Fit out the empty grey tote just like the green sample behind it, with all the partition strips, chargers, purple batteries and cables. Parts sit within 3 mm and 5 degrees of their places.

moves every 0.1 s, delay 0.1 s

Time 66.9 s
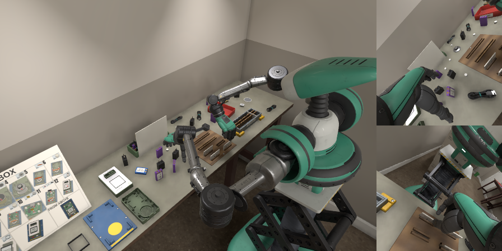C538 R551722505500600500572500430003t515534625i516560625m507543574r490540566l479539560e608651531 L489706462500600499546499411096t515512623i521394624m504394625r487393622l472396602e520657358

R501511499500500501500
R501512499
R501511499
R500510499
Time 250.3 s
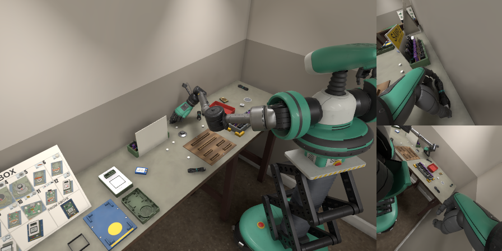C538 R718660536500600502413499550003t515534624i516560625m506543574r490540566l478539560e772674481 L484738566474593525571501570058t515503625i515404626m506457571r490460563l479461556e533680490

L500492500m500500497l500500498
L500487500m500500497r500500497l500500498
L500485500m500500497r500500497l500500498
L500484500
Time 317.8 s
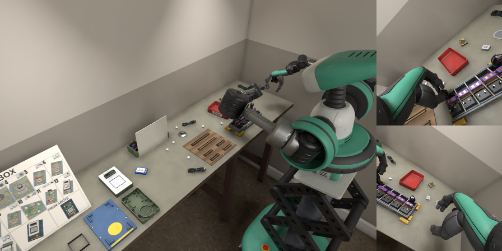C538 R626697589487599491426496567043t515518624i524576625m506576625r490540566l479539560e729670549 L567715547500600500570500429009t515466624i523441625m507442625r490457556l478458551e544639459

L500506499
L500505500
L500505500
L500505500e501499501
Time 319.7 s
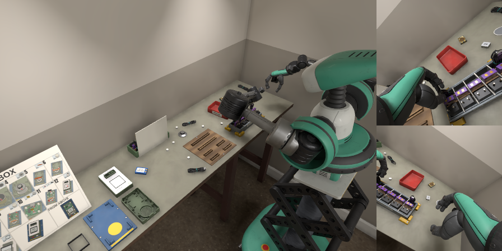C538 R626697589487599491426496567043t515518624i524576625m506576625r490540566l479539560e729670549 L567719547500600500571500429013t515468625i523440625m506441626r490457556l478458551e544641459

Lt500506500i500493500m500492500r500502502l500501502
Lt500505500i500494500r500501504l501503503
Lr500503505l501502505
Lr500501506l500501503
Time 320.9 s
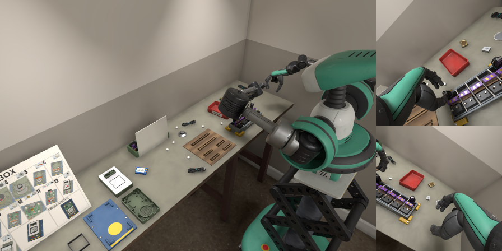C538 R626697589487599491426496567043t515518624i524576625m506576625r490540566l479539560e729670549 L567711547500600500571500429026t515474625i523433626m506432626r490460566l479461559e544638458

L500488500
L500494499
hold
hold
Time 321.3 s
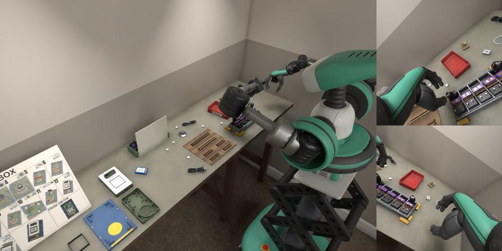C538 R626697589487599491426496567043t515518624i524576625m506576625r490540566l479539560e729670549 L567707547500600500571500429026t515474625i523433626m506432626r490460566l479461559e544636457

L495494493500501500500t500501500i500499500m500499500e497495492
L489490485500502500500t500506500i500493500m500494500e492491481
L480496472500504500500t500508500i500492500m500492500e484495467
L472506461500506500500i500493500e478502454
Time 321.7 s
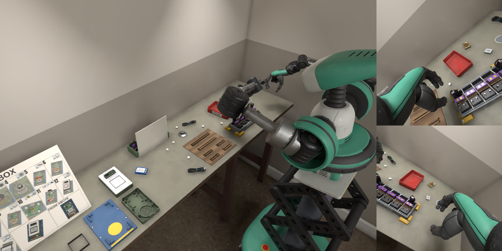C538 R627697589487599491426496567043t515518624i524576625m506576625r490540566l479539560e729670549 L564705543500600500569500428033t515477625i523429626m506429626r490460566l479461559e542634453

L466510454500509499500e477506442
L464513450499511499500e480510435
L463513448499512500500e486514431
L463512448500513500500e494515430
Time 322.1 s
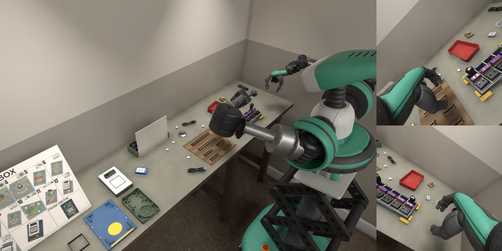C538 R626697589487599491426496567043t515518624i524576625m506576625r490540566l479539560e729670549 L549709523501600500558499419042t515482625i524424626m506424626r490460566l479461559e533636429

L464513449499514500500
L463512449499514500500
L463513448499514500500
L463513448500514500500
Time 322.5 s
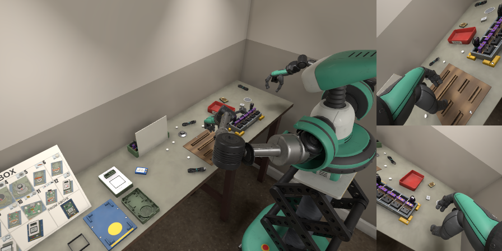C538 R626697589487599491426496567043t515518624i524576625m506576625r490540566l479539560e729670549 L533715500501600499540499408043t515482625i524424626m506424626r490460566l479461559e532644399

L462513449500513500500
L463513450499512500500
L466512453499510501500
L469511457499509501500
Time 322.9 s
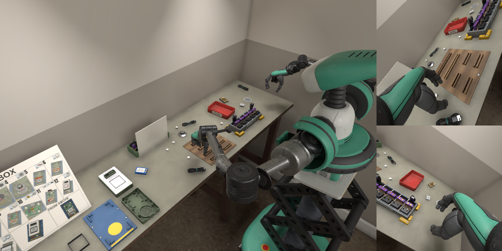C538 R626697589487599491426496567043t515518624i524576625m506576625r490540566l479539560e729670549 L515721476501600500521499402043t515482625i524424626m506424626r490460566l479461559e543657374

L474511464499507500500
L480513472499505500500
L488515484
L494516493
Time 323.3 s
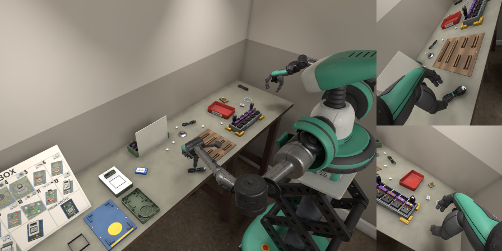C538 R626697589487599491426496567043t515518624i524576625m506576625r490540566l479539560e729670549 L507726465501600499514499401043t515482625i524424626m506424626r490460566l479461559e547660369

L498510498
hold
hold
hold
L501504500
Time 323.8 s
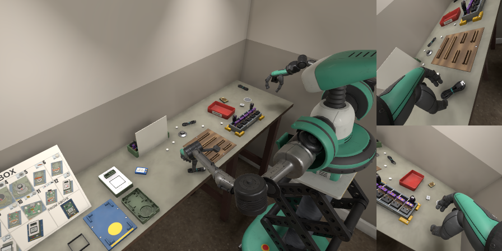C538 R626697589487599491426496567043t515518624i524576625m506576625r490540566l479539560e729670549 L506729464501600499514499401043t515482625i524424626m506424626r490460566l479461559e546660369

L501508500500501500500
L501512500
L501513500
L501512500
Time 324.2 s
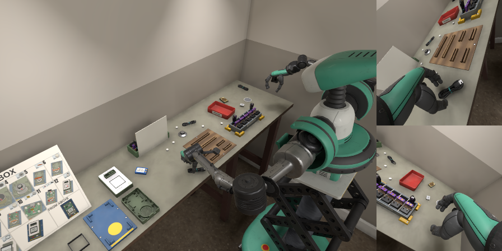C538 R626697589487599491426496567043t515518624i524576625m506576625r490540566l479539560e729670549 L506733464501600499513499401043t515482625i524424626m506424626r490460566l479461559e546660370

L500510500
L500508500
L500506500
L500503500
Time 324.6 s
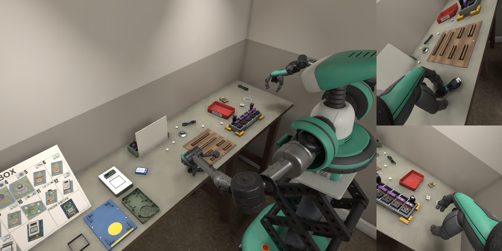C538 R626697589487599491426496567043t515518624i524576625m506576625r490540566l479539560e729670549 L506738464501600499513499401043t515482625i524424626m506424626r490460566l479461559e545660371

L500501500
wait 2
Lt500493500i500505500m500506500
hold
Li500505500m500506500
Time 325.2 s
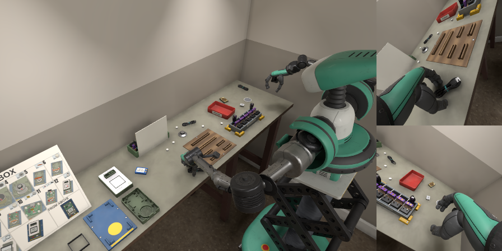C538 R626697589487599491426496567043t515518624i524576625m506576625r490540566l479539560e729670549 L506738464501600499513499401041t515481625i523425626m506425626r490460566l479461559e545660372

Lt500495500i500506500m500506500
Lt500495500i500506500m500506500
Lt500500499i500506500m500501500
Lt501493498i500502499m500503498r500500499
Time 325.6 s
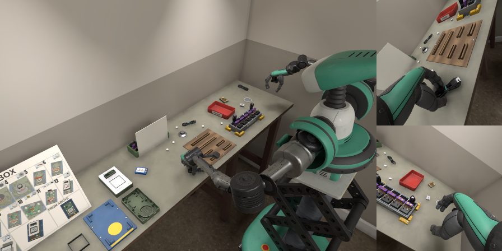C538 R626697589487599491426496567043t515518624i524576625m506576625r490540566l479539560e729670549 L506738464501600499513499401029t515476625i524431626m506432626r490460566l479461559e545660372

Lt501485496i499504498m500505497r500500497l500500498
Lt502479495i499506498m499508497
Lt502481495i499508498r500500497l501500497
L500497500t501483495r500500497
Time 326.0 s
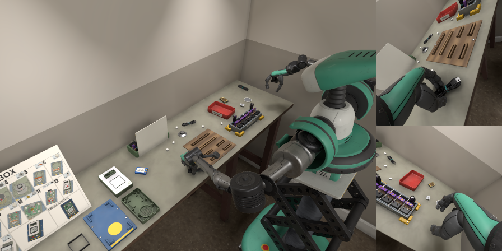C538 R626697589487599491426496567043t515518624i524576625m506576625r490540566l479539560e729670549 L506738464501600499513499401027t515474624i524432625m507432625r490460564l479461558e545660372

L500492500m500509497r500500497l501499497
L500487500r500500497
L501484500
L501484500r500500497l500500498
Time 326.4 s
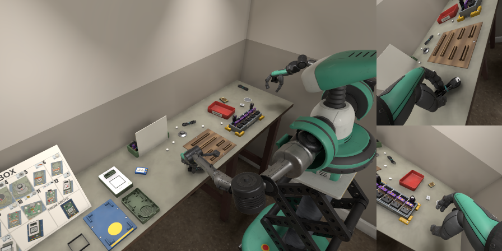C538 R626697589487599491426496567043t515518624i524576625m506576625r490540566l479539560e729670549 L506735464501600499513499401027t515474624i524431625m506432625r490460561l479460555e545660371

L500486500
L500488499500501500500
L500490500t501484496r499499498l500499499
L500494500
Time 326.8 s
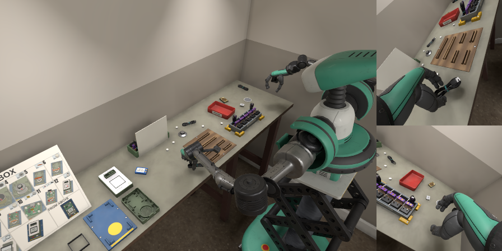C538 R626697589487599491426496567043t515518624i524576625m506576625r490540566l479539560e729670549 L506729464501600499512499401027t515474624i524431625m506432625r491460558l479460553e547660369

hold
Lr500499499l500499499
hold
hold
R494491501498502500500t500505500i500495500m500495500 L503489505501499499500r500498499
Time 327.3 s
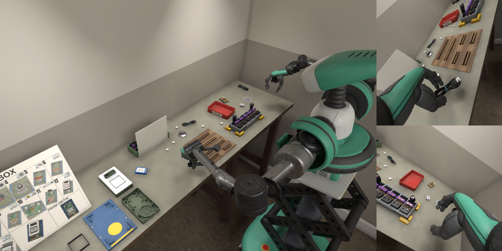C538 R626697589487599491426496567043t515518624i524576625m506576625r490540566l479539560e729670549 L506728464501600499512499401027t515474624i524432625m506432625r490459557l478458551e547660369

R487483503496505500500 L506480512502498499500
R476480505491510501500t500505500i500495500 L512480525504496497500
R467480507486516503500t500504500i500495500m500495500 L518484538506494495500
R459477508482522505500t500501500i500499500m500499500 L522486548509492493500
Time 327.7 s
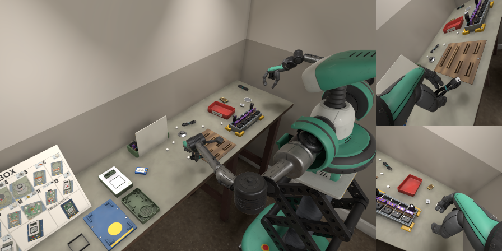C538 R619690590484597483433502575033t515523624i524570625m506572625r490540566l479539560e725656554 L511721472504600503517503401027t515474624i524432625m506432625r490457556l478458551e546659370

R454475508479526508500t500505499i500497500m500497500r500500499l500500499e458444510 L524487552512490492500
R453474508478527511500t500501500i500499500r499500500l500499500e460463508 L525487553514488491500
R455475507479527512500t500504499i500498499r500500499 L526486552515486491500
R460479505483523512500t501510498i499495499m500495499r500500498l500500498 L526487550516486492500e488503523
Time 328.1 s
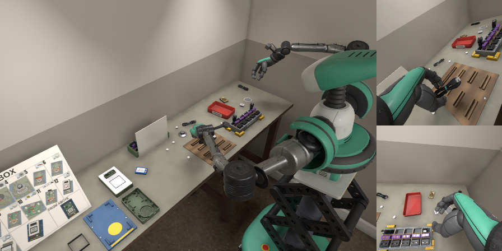C538 R598679592463586464463522590027t515526624i524567625m506568625r490540566l479539559e709631558 L521715495514597522533516407027t515474624i524432625m506432625r490457556l478458551e539656379

R465483503488518511500t500501500i500499500m500499500r500500501l501500500 L526488549517486493500e489514521
R470489500492512508500t500504499i500497500m500497499r500500499l500501499 L526489547518487493500e490524523
R475496498495508505500t499494502i501503501m500502501r500500502l500500501 L524489545518487494500e491529525
R480503496497505503500t499496501r500500501 L523490545518486495500
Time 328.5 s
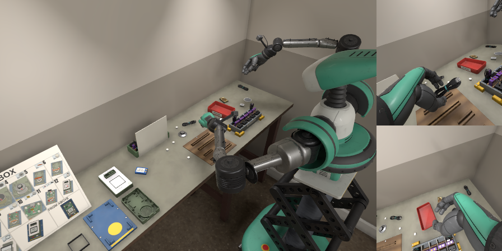C538 R582672593443573461480533592019t516531623i524565625m506566624r490540565l479539559e697624560 L533710517517587547553532421027t515474624i524432625m506432625r490457556l478458551e534660389

R485506495 L524488549520485496500
R491507495i500501500 L527487552521484497500
R497505497 L528486554522484498500e505547557
L528487554521484499500e512544563
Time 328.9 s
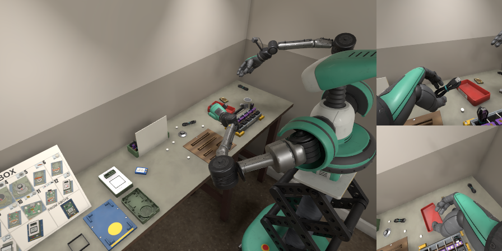C538 R576675591441571462482535592026t515527624i524567625m506567625r490540566l478539559e691623560 L543704539510569572570546446027t515474624i524432625m506432625r490457556l478458551e532677406

L528487554519485500500e520541567
L527489552517487501500e527534565
L525490547514489502500e530524560
R500499500 L522491541511491502500e529515552
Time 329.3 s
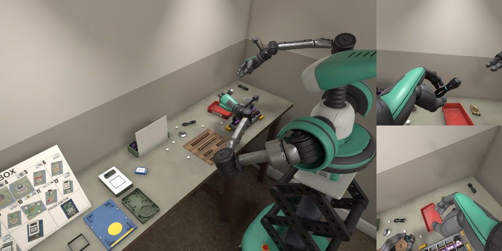C538 R576675591441571462482535592026t515527624i524567625m506567625r490540566l478539559e691623560 L555698562494548588578557474027t515474624i524432625m506432625r490457556l478458551e540693433

L519492535508493502500e526509544
L515494529506494501500e521502535
L511495522504496501500e515496527
L507496514503498501500e509495517
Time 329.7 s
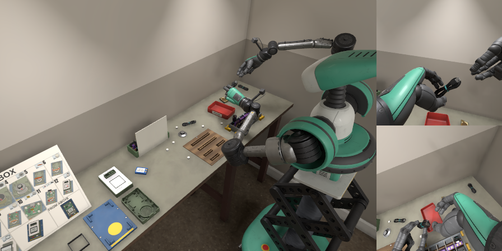C538 R576675591441571462482535592026t515527624i524567625m506567625r490540566l478539559e691623560 L562695577485538591579560488027t515474624i524432625m506432625r490457556l478458551e551697452

hold
hold
hold
hold
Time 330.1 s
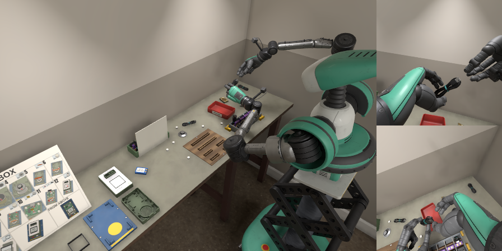C538 R576675591441571462482535592026t515527624i524567625m506567625r490540566l478539559e691623560 L563694579484536592579561490027t515474624i524432625m506432625r490457556l478458551e553696457

R498503498
R495506496
R493509494
R491510494
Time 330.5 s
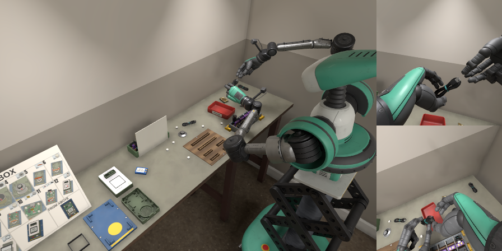C538 R575678590441571462482535592026t515527624i524567625m506567625r490540566l478539559e689622560 L563694579484536592579561490027t515474624i524432625m506432625r490457556l478458551e553696457

R492509494
R493508495
R495506496501500500500
R496504497
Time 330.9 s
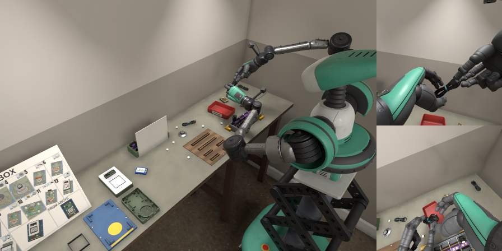C538 R571681588441571462482535592026t515527624i524567625m506567625r490540566l478539559e686622560 L563694579484536592579561490027t515474624i524432625m506432625r490457556l478458551e553696457

R498502498
hold
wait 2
Rt500505500i500495500m500495500
hold
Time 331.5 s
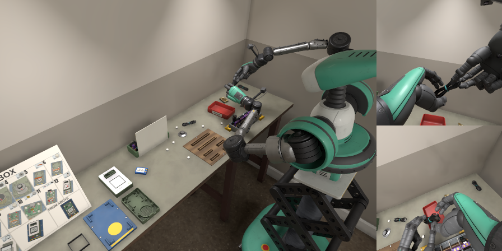C538 R571682587441571462482534592026t515527624i524567625m506567625r490540566l478539559e685622560 L563694579484536592579561490027t515474624i524432625m506432625r490457556l478458551e553696457

Rt500505500i500495500m500494500
Rt500504500i500495500m500494500
Rt500504500i500495500m500494500
Rt500504500i500495500m500494500
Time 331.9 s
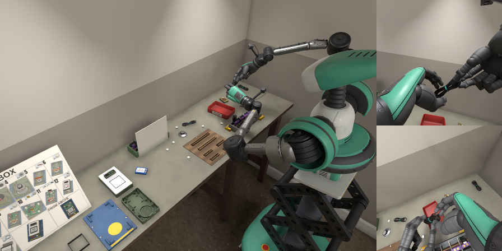C538 R571682587441571462482534592014t515532624i524562625m506561626r490540566l478539559e685622560 L563694579484536592579561490027t515474624i524432625m506432625r490457556l478458551e553696457

Rt500499500i500494500m500499500
Rt500504498i499498499m500498498
Rt501510497i499497498m499496497r500500498l501500498
Rt501515496i499497498m499495498r500500497
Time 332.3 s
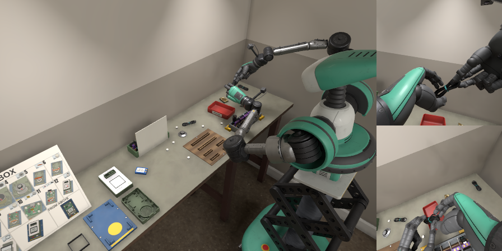C538 R571682587441571462482534592011t515532624i524558626m507558625r490540566l478539559e685622560 L563694579484536592579561490027t515474624i524432625m506432625r490457556l478458551e553696457

Rt501513496i499495498l501500497
Rm500494498r500500497
Rt501511497r500500497l501500497 Lt503483495i499509497
hold
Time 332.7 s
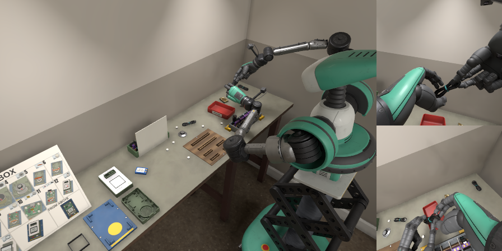C538 R571682587441571462482534592009t515534624i524559625m506558626r490540563l479539556e685622560 L563694579484536592579561490027t515474624i524432625m506432625r490457556l478458551e553696457

Rr500500497l500500498
Rl500500498 Lt501491498i499504499m500504499
Lt499500500i500500501m500500501
Rr500501498l500501498 Lt500501500i500499500m500499500
Lt500501500i500498500m500498500
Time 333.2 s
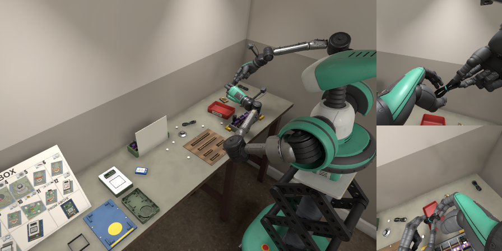C538 R571682587441571462482534592010t515534624i524558625m506558626r490540559l479539553e685622560 L563694579484536592579561490028t515475624i524431625m507432626r490457556l478458551e553696457

Lt500502500i500498500m500498499
Rr500501498l500501499 Lt500502500i500497500m500497500
Lt500506500i500495500m500494500r500502504l500501503
Lm500495500r500501503
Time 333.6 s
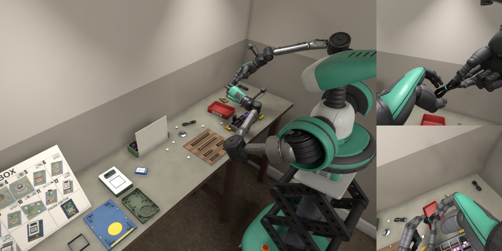C538 R571682587441571462482534592010t515534624i524558625m506558626r490541558l479540552e685622560 L563694579484536592579561490033t515477624i524429625m507429625r490457556l478458551e553696457

Rr499501499l500501499 Lr500502507l501502506
Lr500500504
L501498494r500500504l500500503
L503494484r500500502l500500502
